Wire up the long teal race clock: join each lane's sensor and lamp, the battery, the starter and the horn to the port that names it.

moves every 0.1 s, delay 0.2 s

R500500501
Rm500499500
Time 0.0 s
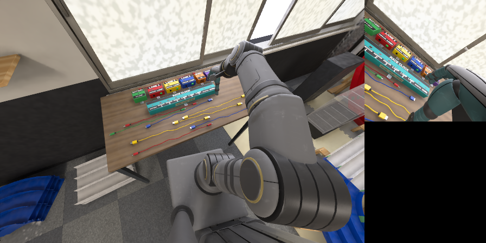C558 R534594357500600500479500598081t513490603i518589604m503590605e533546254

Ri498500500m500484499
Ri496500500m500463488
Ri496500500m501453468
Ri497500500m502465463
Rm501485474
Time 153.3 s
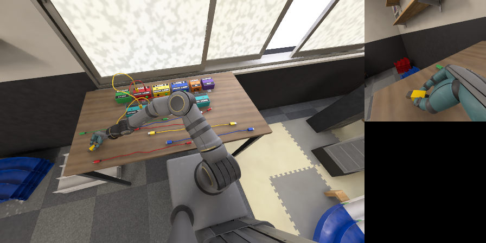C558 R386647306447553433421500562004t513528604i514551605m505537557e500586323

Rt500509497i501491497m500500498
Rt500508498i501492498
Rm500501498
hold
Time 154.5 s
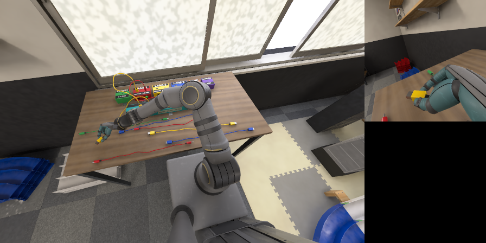C558 R402639314450556434419498559005t513527605i513551606m505538553e511574322

R570486536512492493500t502515495i503486495
R569486536514491492500t502517494i503484494
R569485535517489491500
R568485535521488490500
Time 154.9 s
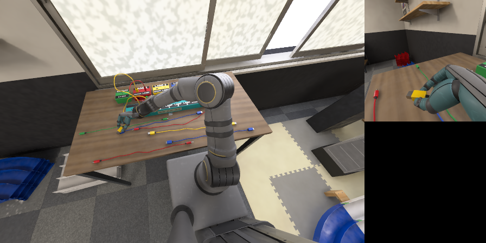C558 R425635326459567438415497553004t513528604i514551605m505538553e522561314

R568485534524486489500t502516494
R566485533527486489500
R563486531529485489500
R560486529531485491500
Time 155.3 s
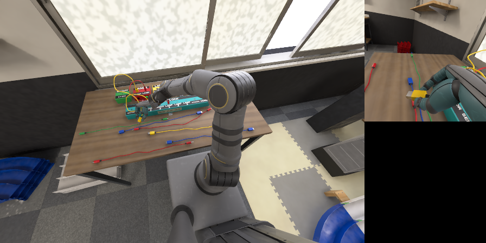C558 R449630338475584452408495540004t513528604i514551605m505538553e528553303

R558488527532484492500
R555488526533484493500
R553489525533484495500
R550490523533485496500
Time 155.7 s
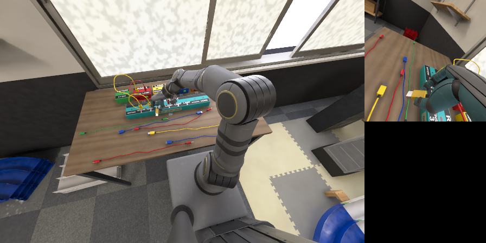C558 R469627348490598482403494522004t513528604i514551605m505538553e531548293

R549492522533485498500
R546493522532486500500
R543495525531487501500t501511497i501489496m500500499
R535498530526488502500t501507498i500493498
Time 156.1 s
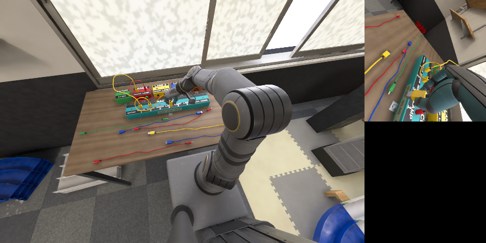C558 R487623357494598520400493501004t513528604i514551605m505538553e531545283

R526501536521491502500
R514503543514493502500m500500501
R504506549509496501500t501509497i501490497
R494507554t501511497i502489496
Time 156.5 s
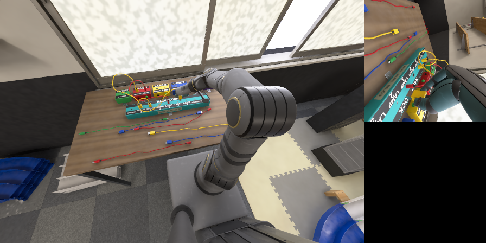C558 R498623369487588546401493486005t513528604i513552605m505538552e533545283

R489508556t501512496i502487495
R483508554t502514496i503486495
R478509550t502516495i503485495m500500499
R470509542501501500500t502517494i503484494
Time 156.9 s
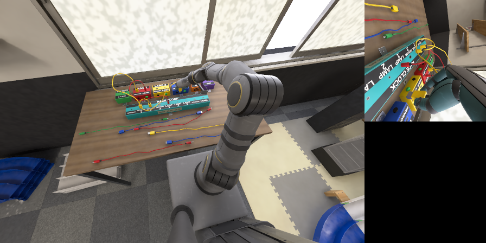C558 R496625387485585550402493483005t513528604i513551605m505538553e538550298

R461508534t502516494
R453508524
R447508518
R446508513
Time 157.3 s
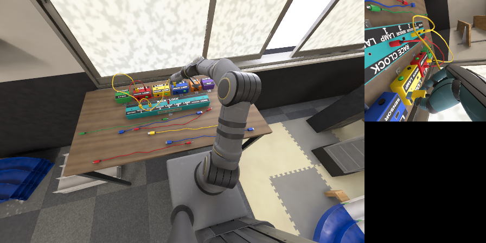C558 R486628401486585551402493483004t512529604i515551605m505538552e537559312

R447509510
R452510507
R459512505
R470512503
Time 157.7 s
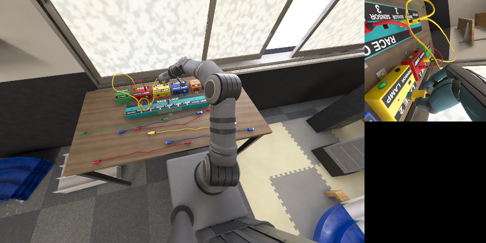C558 R468631405486585551402494483004t512529604i515551605m505538552e529565319

R479510501
R488506500t502513496i500486495
Rt501508498i499491497
Rt501507498i499493498
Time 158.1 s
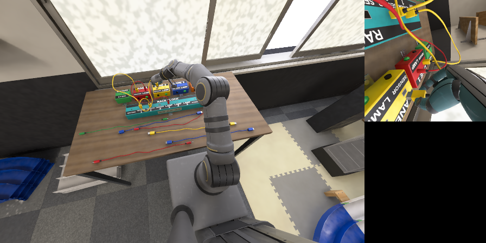C558 R458635406486585551402493483004t512529604i515551605m505538552e523570323

Rm500500501
Ri501492498
hold
R501501500498499500500
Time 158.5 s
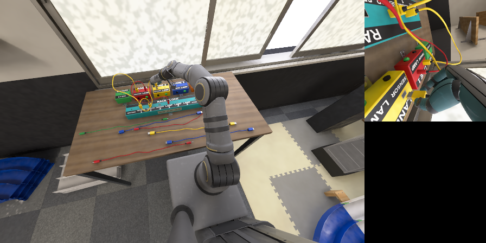C558 R457636406486585551402493483005t512528604i513552605m506538553e523571323

R501503500496499501500
R500504500496499501500
R500504500497499501500
R500504500
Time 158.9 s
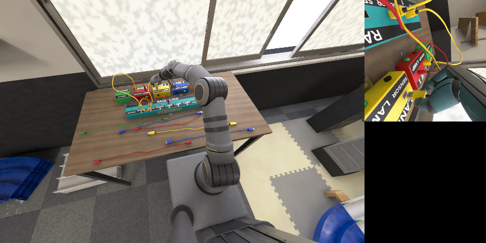C558 R457636406485586549402492483005t512528604i513552606m506538553e522572323

R501504500
R501504500
R501504500
R500503500
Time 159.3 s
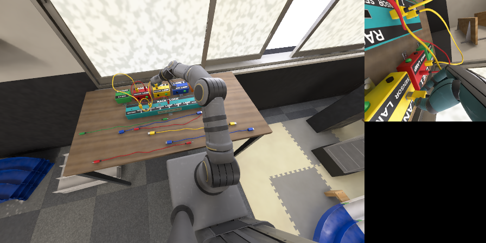C558 R457638406484587547402492482005t512528604i513552606m506538553e522573324

hold
Rt502509498i502491497
Rt502510497i502489496
Rt502512496i502487496
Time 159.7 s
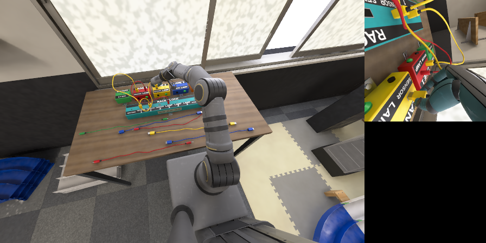C558 R457639406484587547402492482005t512528604i513552606m506538553e522574325

Rt502517494i502483494
R501501500t504527488i505474487
Rt506535481i507466480
R502503501
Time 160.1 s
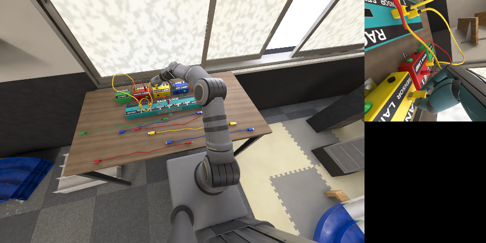C558 R457639406484587547402492482004t511528604i513551605m506538553e522574325

R502505501
R502507501
R502508501i507466479
R502510501
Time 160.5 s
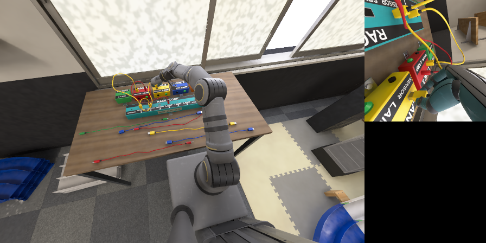C558 R457639406484587547402491482002t511530604i513551605m506538553e523574325

R502510501
R503511501
R503512501
R503514502
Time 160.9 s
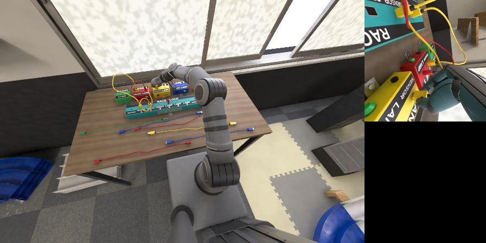C558 R457640406484586548402491482002t510530604i513551605m506538553e523574326

R502515502
R502517502
R502517502
R502516502
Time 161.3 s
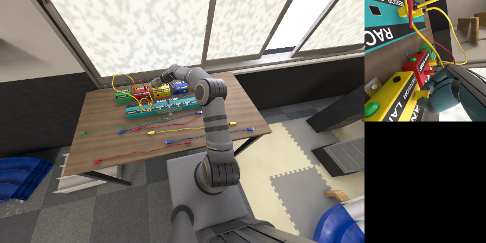C558 R457641407483586548402491482001t508531603i513552605m506538553e523575326

hold
hold
hold
hold
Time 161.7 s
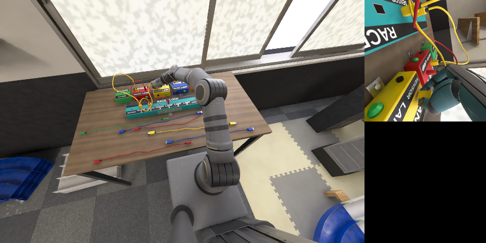C558 R458643407483586548402491482001t507531603i513552605m506538553e523575327

R502505501t505517493i503481492
R501501500t500501500i500499500
R501500500t500499500i500501500
Rt500498500i500501500
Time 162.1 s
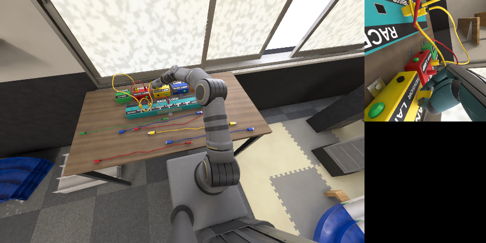C558 R458643406483586548402491482002t506531603i513553605m506538553e524575327

Rt501498500i500501500
Rt501498500i500501500
Rt503492501i500506500m500499503
Rt504492501i500506499
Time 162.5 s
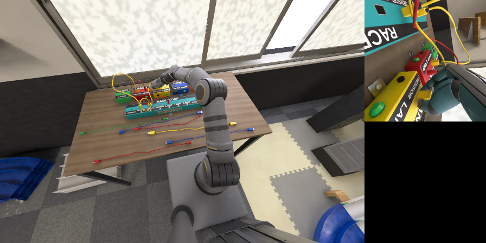C558 R458643406484587547402491482006t506529603i512555606m506538553e524575326

Rt504494501i500506499m500499506
Rt504496501i500501500m500499506
Rt505496501i500498500m500500505
R501499499t506496501
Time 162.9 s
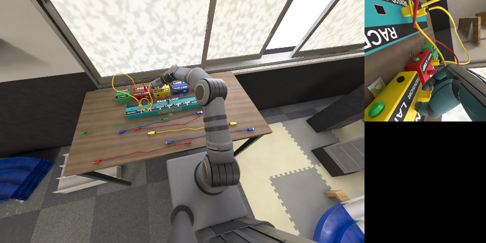C558 R458643406484587547402492482014t509523604i512561605m506536558e523575326

R505494496t506496501
R510487493t506496501
R519479489t505497500
R528473487t500501500m500500501
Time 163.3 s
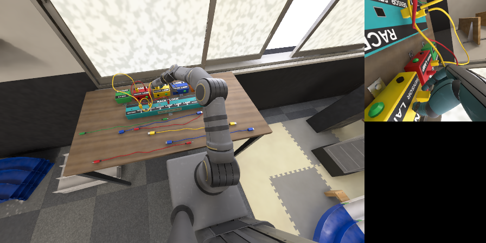C558 R459642405484587547402492482016t513520604i512559605m506537562e524574325

R541474486t497502500i500499500
R550476487
R557480487e522477476
R560482486
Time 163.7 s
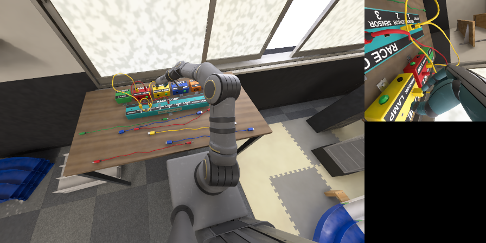C558 R469634401484586548402492482016t514520605i513559605m506536562e529566320

R557484480
R552486472
R541487460
R532489450
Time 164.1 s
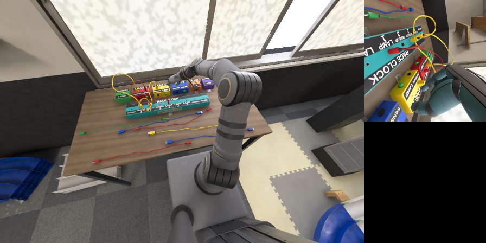C558 R488628395484586548402492482015t513520605i513559605m506536562e537558311

R524490442499499499500
R520491437498498499500
R519493436496495499500
R519496437493491498500
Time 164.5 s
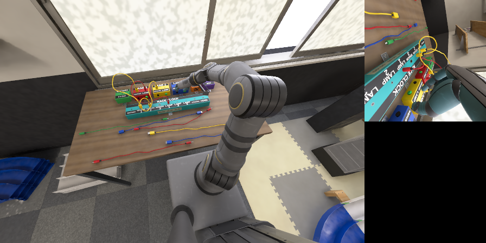C558 R499624378484586548402492482015t513520605i513559605m506536562e538549296

R521501441488484496500
R522505445485478494500
R524508449482474492500
R525509452481471490500
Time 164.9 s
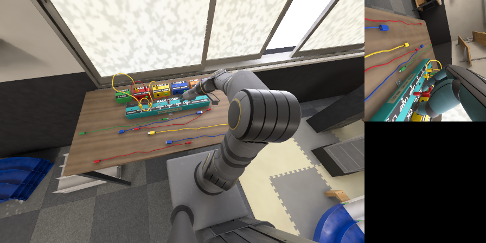C558 R505623357482590539405493471015t513520605i513559605m506536562e533545281

R524510456481470488500
R524511460481469486500
R522512465482469484500
R520512469484469483500
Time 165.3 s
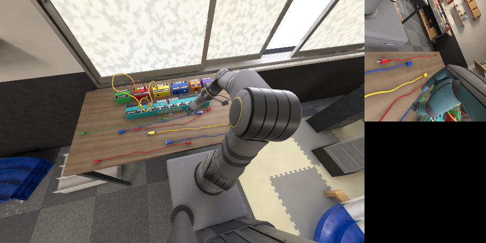C558 R513626340484598514418494443015t513520605i513559605m506536562e534545282

R518512476486469482500
R516512481487469481500
R515512489489469479500
R513512495491469479500
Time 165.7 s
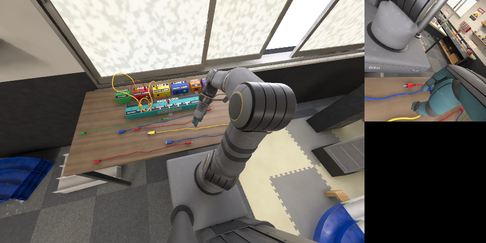C558 R520630328502600493442495419015t513520605i513559605m506536562e535546287

R511512502493470478500
R509513508495470478500
R508513515498470478500
R507513521499470478500
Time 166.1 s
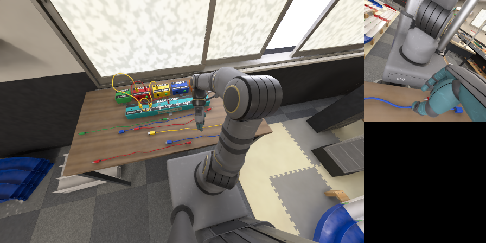C558 R526634326530595488474496404015t513520605i513559605m506536562e535548295

R506513527501470478500
R505513532503470478500
R504513537506470478500
R503514541508471479500
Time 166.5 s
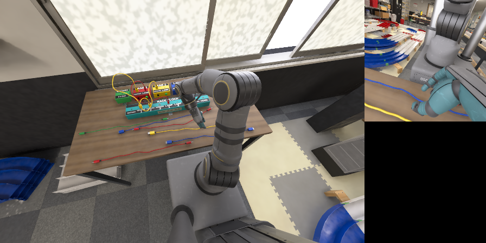C558 R529639334555583502508497400015t513520605i513559605m506536562e532554305

R503514544509471480500
R503513545510472481500
R502512541510475484500
R501509534509479488500
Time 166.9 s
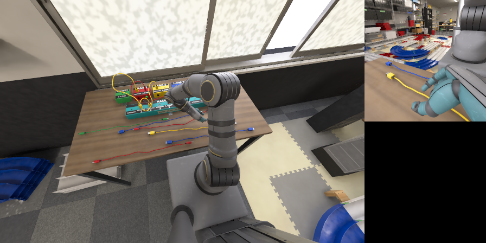C558 R531643349569567529540499408015t513520605i513559605m506536562e525561314

R501506521506487493500
hold
R501501503501498499500
R501500501
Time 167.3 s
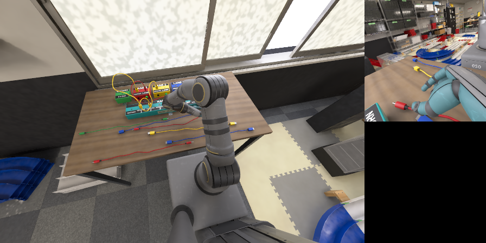C558 R531645360568554550559500420015t513520605i513559605m506536562e520566318

hold
R502500501t500501500
R507504504500501500500t501505499i501496499m500500499
R513508509500502500500t500501500i500499500m499500500
R519513513500504500500
